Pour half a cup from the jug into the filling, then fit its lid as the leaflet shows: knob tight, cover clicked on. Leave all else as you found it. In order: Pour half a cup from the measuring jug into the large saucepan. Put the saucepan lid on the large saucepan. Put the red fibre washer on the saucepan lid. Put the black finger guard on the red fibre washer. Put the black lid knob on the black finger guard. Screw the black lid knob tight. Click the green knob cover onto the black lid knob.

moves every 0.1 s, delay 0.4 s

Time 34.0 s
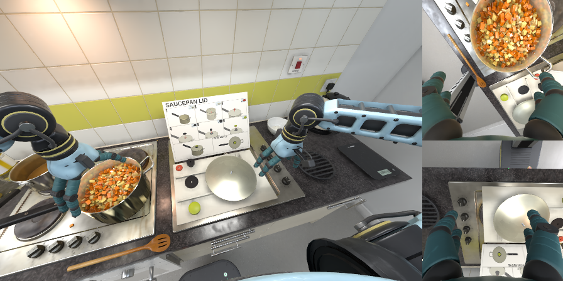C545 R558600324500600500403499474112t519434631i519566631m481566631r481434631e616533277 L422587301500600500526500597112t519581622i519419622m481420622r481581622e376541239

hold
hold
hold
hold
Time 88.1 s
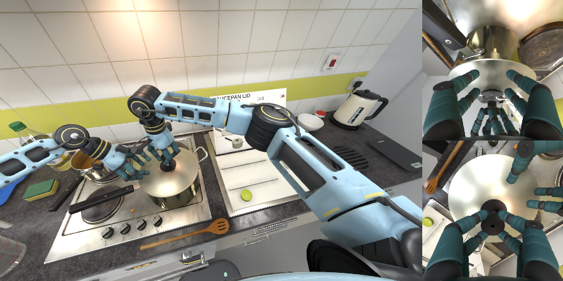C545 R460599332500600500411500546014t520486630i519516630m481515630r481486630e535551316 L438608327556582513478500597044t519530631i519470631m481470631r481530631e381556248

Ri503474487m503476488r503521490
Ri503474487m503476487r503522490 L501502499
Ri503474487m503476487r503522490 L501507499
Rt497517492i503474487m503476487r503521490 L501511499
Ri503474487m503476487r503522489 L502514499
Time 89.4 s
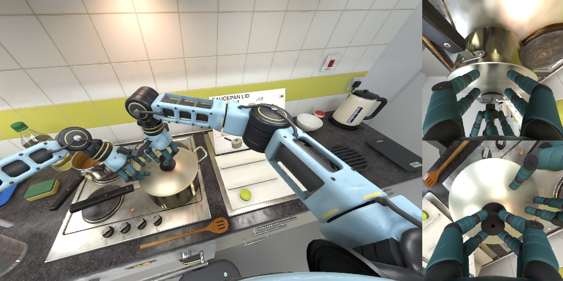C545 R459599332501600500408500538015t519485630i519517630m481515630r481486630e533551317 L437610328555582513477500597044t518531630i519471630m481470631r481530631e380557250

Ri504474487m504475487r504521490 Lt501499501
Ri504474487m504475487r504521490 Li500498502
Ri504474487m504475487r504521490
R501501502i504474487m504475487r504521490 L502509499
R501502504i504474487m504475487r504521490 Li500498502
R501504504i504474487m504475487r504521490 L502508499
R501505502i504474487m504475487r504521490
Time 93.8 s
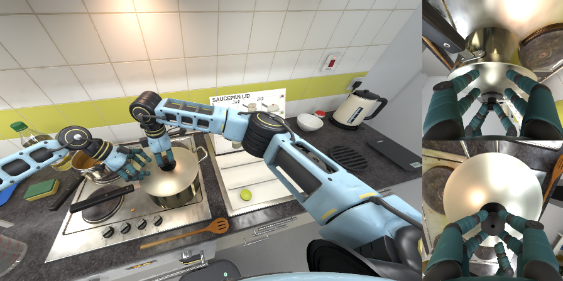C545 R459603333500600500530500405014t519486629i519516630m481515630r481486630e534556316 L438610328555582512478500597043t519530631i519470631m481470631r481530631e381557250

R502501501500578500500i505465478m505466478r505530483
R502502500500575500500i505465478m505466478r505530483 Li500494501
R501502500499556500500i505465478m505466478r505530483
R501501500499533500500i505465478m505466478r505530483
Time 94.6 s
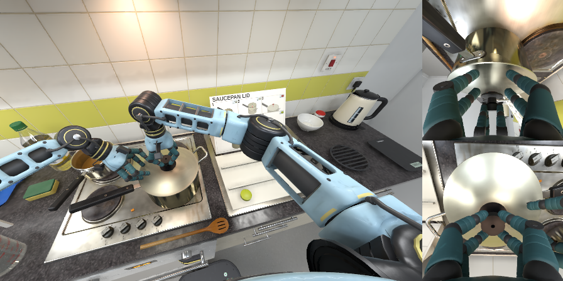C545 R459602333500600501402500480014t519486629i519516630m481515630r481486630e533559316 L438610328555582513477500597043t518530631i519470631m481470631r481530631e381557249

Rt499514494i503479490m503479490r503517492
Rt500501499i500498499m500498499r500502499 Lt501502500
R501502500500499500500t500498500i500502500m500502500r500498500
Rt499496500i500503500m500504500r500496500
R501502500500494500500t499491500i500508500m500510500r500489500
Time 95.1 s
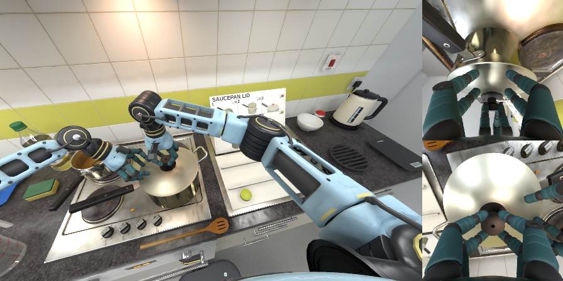C545 R459602333500600500400500492014t519486630i519516630m481515630r481486630e533559315 L437610328555582513477500597043t518530631i519470631m481470631r481530631e381557249

R501501501500486500500t499489501i500510501m500511500r500488501
R501500501500472500500i500510501m500509500 Li500494502
R500499500500453500500t500497501i500503501m500504501r500496501
R500499500500437500500m500500501
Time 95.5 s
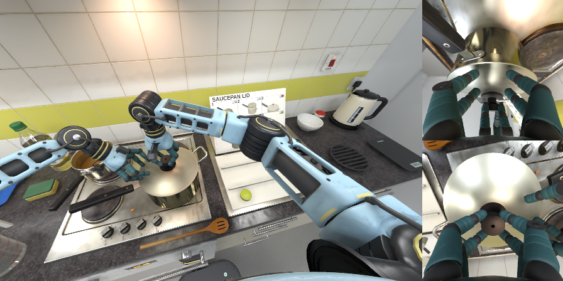C545 R459602333500600500400500491020t520483630i519519630m481518631r481484630e533559315 L437610327555582513478500597044t519530631i519470631m481470631r481530631e381557249

R500499500500427500500i500498500m500499500
R501499500500423500500m500499500 Lt500502501
R501500500500422500500
R501499500500422500500
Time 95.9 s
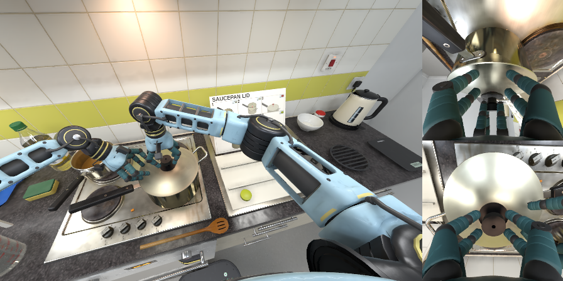C545 R459603333500600500406500466040t519473631i519529631m481528631r481473631e533559316 L437610327555582513478500597044t519530631i519470631m481470631r481530631e381557249

R500499501500422500500
R501500501500422500500 Li500493502
R501500501500422500500 Lt501503501
R501500500500422500500
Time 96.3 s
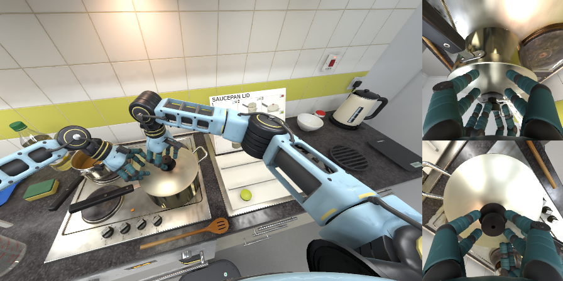C545 R459602332500600500462500407038t519473631i519527631m481527631r481473631e533557316 L437610327555582513478500597044t519530631i519470631m481470631r481530631e381557249

R501500500500422500500
R500500500500422500500
R500500500500422501500 Li500493501
R500500500500421501500
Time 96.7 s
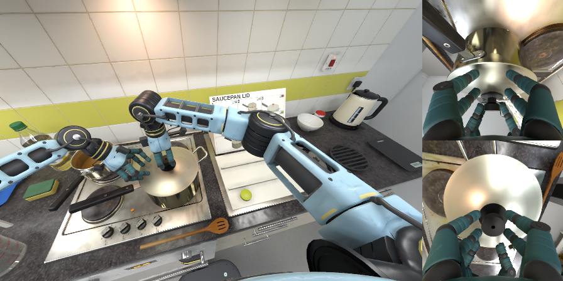C545 R459602333500600500547500411038t519473631i519527631m481527631r481473631e533555316 L437610327555582513477500597043t518530631i519470631m481470631r481530631e381557249

R501500500500421501500
R501500501500422500500
R501500501500422500500
R500500501500422500500 Li500493501
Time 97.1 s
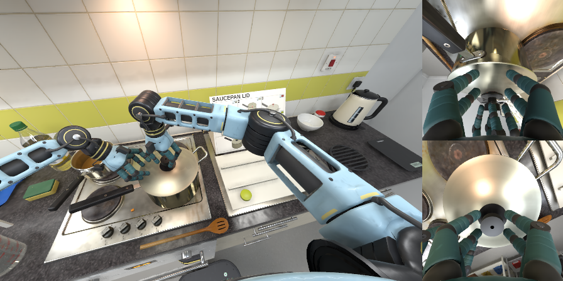C545 R459602333500600500598500479038t519473631i519527631m481527631r481473631e533554316 L437610327555582513478500597043t519530631i519470631m481470631r481530631e381557249

R500500500500422500500
R501500500500422500500 Lt500503500
R501500500500422500500
R501500500500422500500
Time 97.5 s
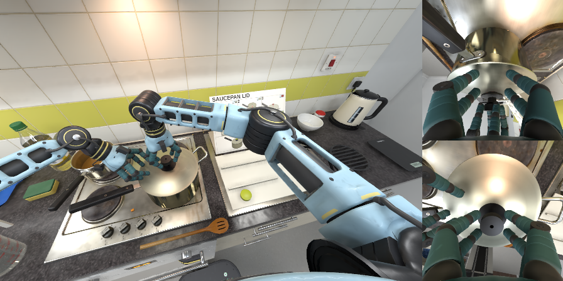C545 R459602333500600500579500562038t519473631i519527631m481527631r481473631e533553316 L437610328555582513478500597043t519530631i519470631m481470631r481530631e381557249

R500500500500422500500
R500500500500422500500
R500500501500422500500 Lt501504501
R501500501500433500500 Li500492502
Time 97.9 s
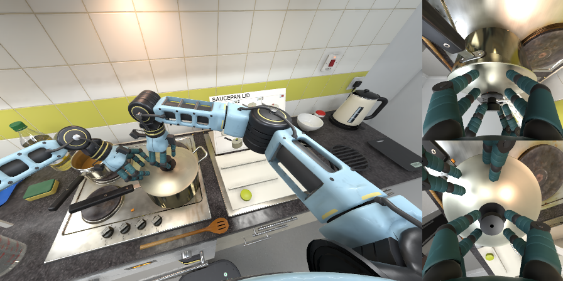C545 R459602333500600500503500600038t519473631i519527631m481527631r481473631e534552316 L437610327555582513477500597044t518530631i519470631m481470631r481530631e381557249

R501500501500455500500
hold
hold
hold
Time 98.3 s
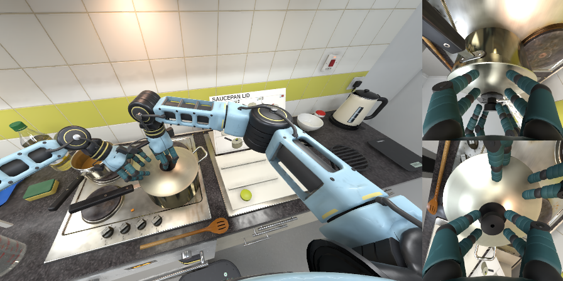C545 R459602332500600501425500566038t519473631i519527631m481527631r481473631e534552316 L437610327555582513477500597044t518530631i519470631m481470631r481530631e381557249

hold
R500500500500501500500t500504500i500495500m500495500r500505500
R500501500500502500500t500505500
R501501500499504500500t500505500i500495500m500495500r500505500
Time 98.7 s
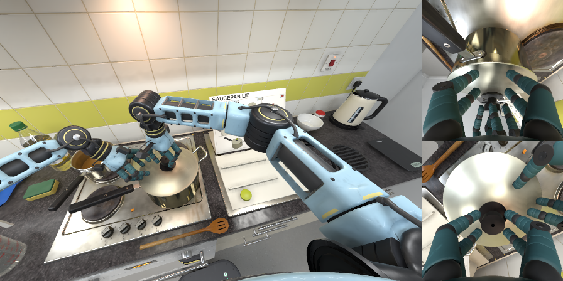C545 R459602333500600501406500533038t519473631i519527631m481527631r481473631e534551316 L437610327555582513478500597044t519530631i519470631m481470631r481530631e381557249

R501501500499507500500t500505500i500495500m500495500r500505500
R501500500500515500500t500505500i500495500m500495500r500505500
R500500500500526500500t500505500i500495500m500495500r500505500
R500500500500543500500t500499500i500501500m500495500r500505500e499505499 Li500491502
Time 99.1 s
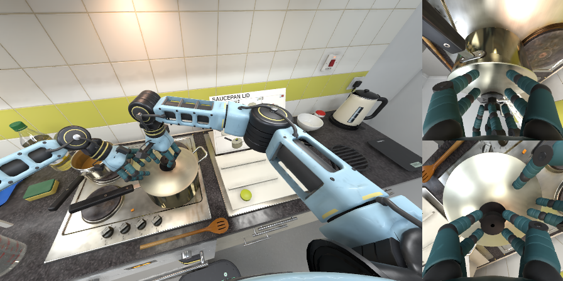C545 R459602333500600501406500534030t519477631i519523631m481523631r481477631e534551316 L437610327555582513478500597044t519530631i519470631m481470631r481530631e381557249

R501500501500559500500i500501500m500499500r500505500
R501500501500570500500t500506498i500492497m500492497r500507497
R501501500500575500500t500517493i500476490m500478490r500521490
R500500500500577500500t500526488i500464480m500467481r500532481
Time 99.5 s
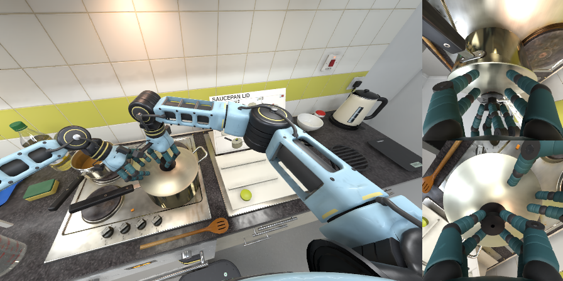C545 R459602333500600500414500551022t519481631i519519631m481519631r481482631e534552316 L438610327555582513478500597044t519530631i519470631m481470631r481530631e381557249

R500500500500577500500t499526487i500462478m500465479r500534479
R500499501500578500500m500467480
R500499501500578500500
R500499501500578500500t499525488m500469481
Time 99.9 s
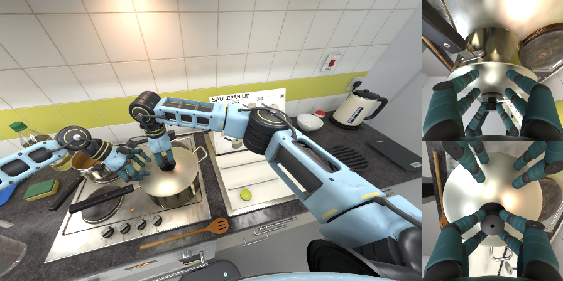C545 R459603333500600500473500596019t519482630i519518630m481515630r481485630e533553316 L437610327555582513478500597044t519530631i519470631m481470631r481530631e381557249

R500499501500577500500
R500499501500577500500
R500499501500577500500 Lt500503501i500490502
R501499501500578500500
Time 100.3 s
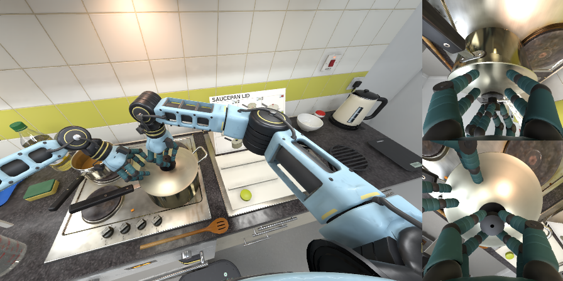C545 R459603332500600499556500583017t519483630i519517630m481513630r481486630e533554316 L437610328555582513478500597044t519530631i519470631m481470631r481530631e381557249

R501499501500578500500
R501499501500578500500e499506499
R501499501500577500500 Lt500503501
R502499501500577500500 L502509499
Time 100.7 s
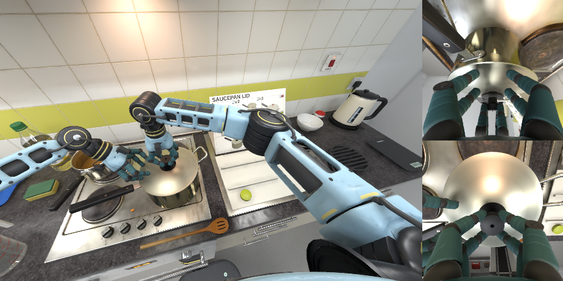C545 R459603332500600500599500512017t520483630i519517630m481513630r481486630e534554316 L437610328555582513477500597044t519530631i519470631m481470631r481530631e381557249

R502499501500577500500 Li500490501
R502499501500577500500
R503499501500578500500
R503499501500578500500 Li500491501
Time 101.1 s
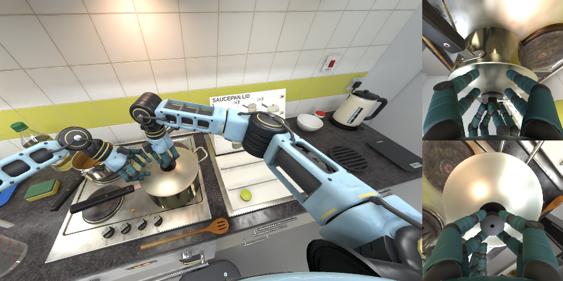C545 R459603332499600500573501432017t520483630i519517630m481513630r481486630e534556316 L438611328555582513477500597044t519530631i519470632m481470631r481530631e381557249

R503499500499578500500 L502508499
R503499500499577500500
R503499500500577500500 Li500492501
R502499500500577500500
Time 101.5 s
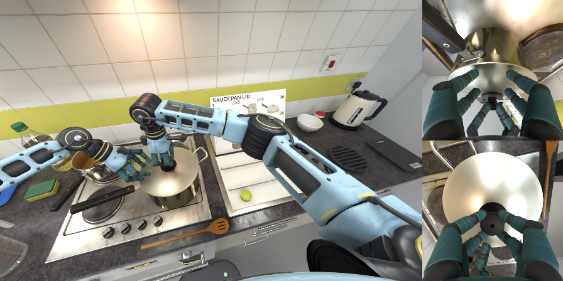C545 R459604332500600501496501400017t520483630i519517630m481513630r481486630e534558316 L438611327555582513477500597045t518530631i519469631m481470631r481530631e381557249

R502499500500573500500 Lt501504500i500493501
R502499500500554500500
hold
Lt501504500i500494501
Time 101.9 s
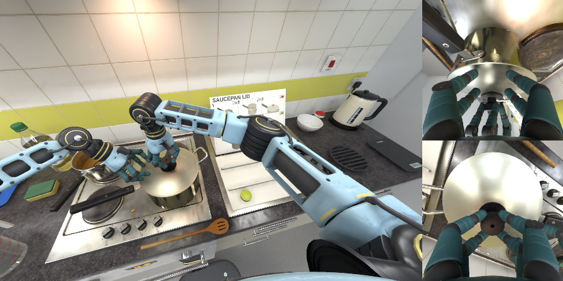C545 R459604332500600500421500438017t520483630i519517630m481513630r481487630e533559315 L438611327555582513478500597045t518530631i519468631m481470631r481530631e381557249

hold
hold
R501499499 Li500494501
Rt499513495i500480491m500483492r500518492 L502508499t500501501i500498501m500502500r500499500
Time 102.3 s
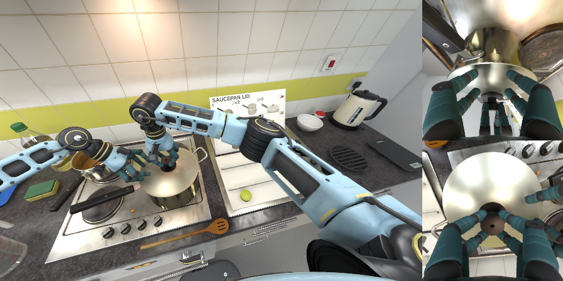C545 R459604332500600500400500491017t520483630i519517630m481513630r481487630e533560315 L438611327555582512478500598046t518531631i519469631m481470631r481530631e381557249

Rt500499500i500501500m500501500r500501500 Lt500496500i500506500m500507499r500493499
R501499499500499500500t500498500i500502500m500502500r500498500 Lt500493499i500512498m500512498r500488498
Rt500496500i500503500m500503500r500496500 Lt500491499i500513498m500511498
R501500500500494500500t500492500i500507500m500509500r500490500 Lt500493499i500511499m500504499r500496499
R501500500500486500500t499491501i500508500m500511500r500488500 Lt501498500i500507499m500498500r500502500
R501500500500470500500t499495501m500510500r500489500 Lt501501500i500504500m500495501r500505501
R501500501500451500500i500503500m500504500r500495500 L501508500i500502501m500494501r500506501
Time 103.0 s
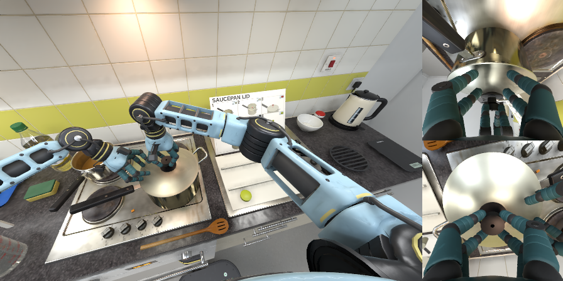C545 R459603332500600500400500492022t520481630i519520631m481516630r481484631e533560315 L438611327555582513478500597045t518530631i519469631m481475630r481524630e381557249

R500500501500435500500r500499500 Lt500502501i500501501m500495501
R500500501500426500500r500501500 Li500500501m500496501r500504501
R500500500500423500500 Lt500503501
R501501500500422500500 Lm500498500r500502500
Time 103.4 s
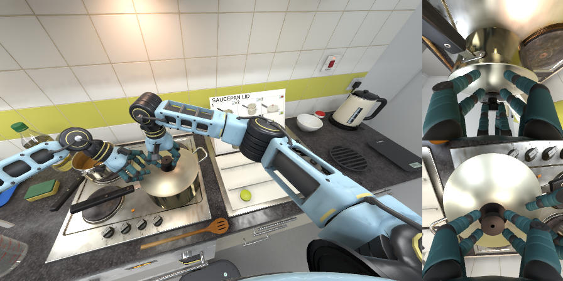C545 R459603333500600500402500478038t519473631i519527631m481526631r481473631e533560316 L438611327555582512478500597037t518526630i519472630m481478630r481522630e381557250

R501501500500422500500 Li500499501r500502500
R501500501500422500500
R500500501500422500500 Lm500499500
R500500501500422500500e500500500
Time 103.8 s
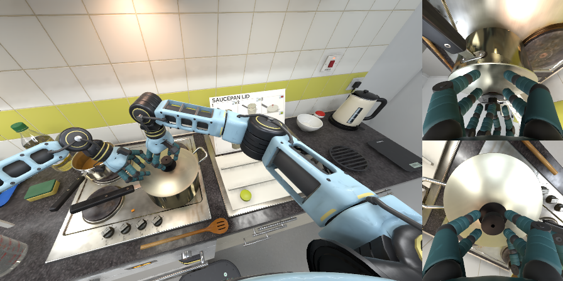C545 R459603333500600501444500417038t519473631i519528631m481527631r481472631e533558316 L438611327555582512478500597037t518526630i519472630m481473631r481527631e381557249

R500500500500422500500
R501500500500422500500
R501500500500422500500
R501500501500422500500
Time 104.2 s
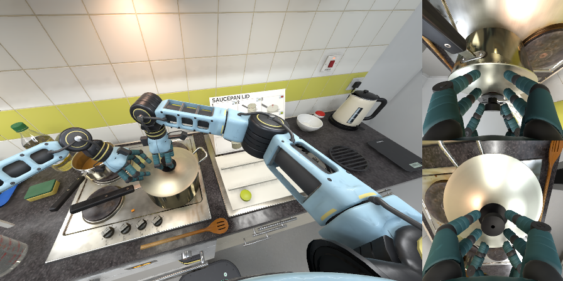C545 R459603333500600500528500404038t519473631i519528631m481527631r481473631e533556316 L438611327555582513477500597037t518526630i519472630m481472631r481528631e381557249

R500500501500422500500
R500500501500422500500
R500500500500422500500
R500500500500421500500
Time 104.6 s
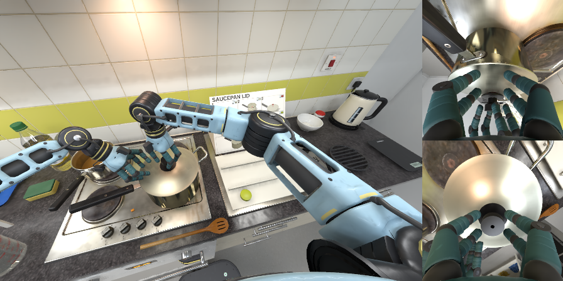C545 R459603333500600500592500460038t519473631i519528631m481527631r481473631e533555316 L438610327555582513477500597037t518526630i519472630m481472631r481528631e381557249

R501500500500421500500
R501500501499422500500
R501500501499422500500
R500500501499422500500
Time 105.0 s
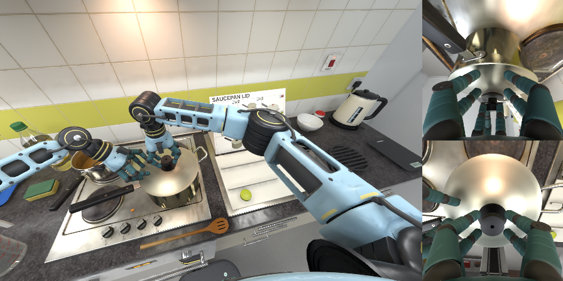C545 R459603333500600500590500545038t519473631i519528631m481527631r481473631e533554316 L438610327555582513477500597037t518526630i519472630m481472631r481528631e381557249

R500500500500422500500
R500501500500422500500
R500501500500422500500
R501501501500422500500
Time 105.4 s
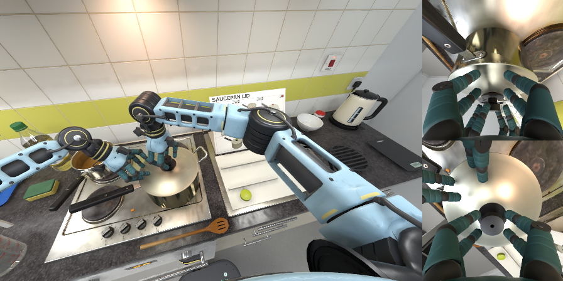C545 R459603333501600500523500597038t519473631i519528631m481527631r481473631e533553316 L438610327555582513477500597037t518526630i519472630m481472631r481528631e381557249

R501500501499435500500
R501500501499458500500
hold
hold
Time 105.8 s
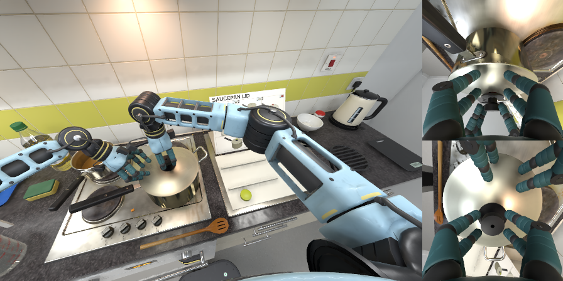C545 R459603333501600500440500580038t519473631i519528631m481527631r481473631e533552316 L438610327555582513477500597037t518526630i519472630m481472631r481528631e381557249

hold
hold
R500500500500501500500t500505500i500495500m500496500r500504500
R500500500500502500500
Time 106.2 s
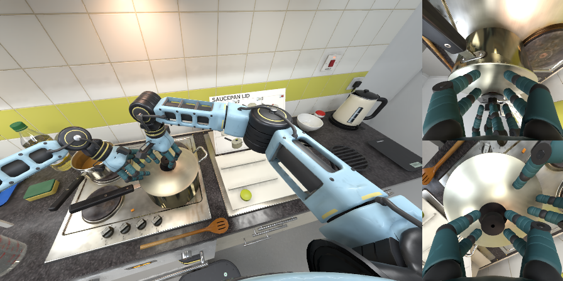C545 R459603333500600500406500534038t519473631i519528631m481527631r481473631e534552316 L438610327555582513477500597037t518526630i519472630m481472631r481528631e381557249

R500500500500504500500t500505500m500496500r500504500
R500500501500506500500t500505500i500495500m500496500r500504500
R500500501500514500500t500505500m500496500r500504500
R501500501500525500500t500505500i500496500m500496500r500504500
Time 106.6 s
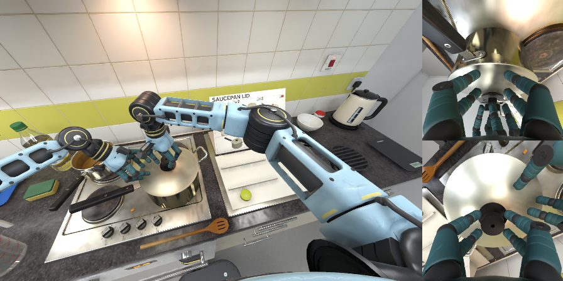C545 R459603333500600500406501534034t519475631i519526631m481526631r481474631e533552316 L438610327555582513477500597037t518526630i519472630m481472631r481528631e381557249

R501500500500544500500t500500499i500496500m500496500r500504500
R500501501500560500500t500500499i500501500m500496500r500504500
R500501501500571500500i500501500m500499501r500504501e500505500 Le500503499
R500501501500575500500t500506499i500492498m500494498r500506498
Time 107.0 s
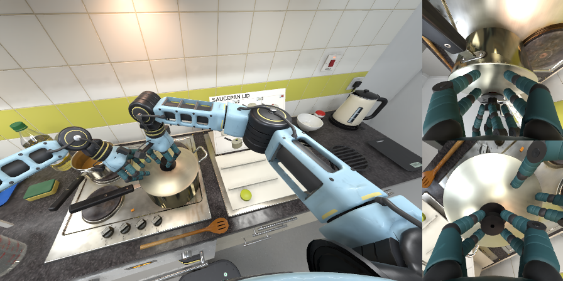C545 R459603333501600500410501543023t519481631i519520631m481521631r481479631e533552316 L438610327555582513477500597037t518526630i519472630m481472631r481528631e381557249

R501501500500577500500t500516494i500477491m500479491r500521491
R500501500500577500500t500525489i500465481m500467481r500533481
R500500501500577500500t500526487i500464478m500466479r500535479
R500500501501577500500t499524488i500465479m500467480
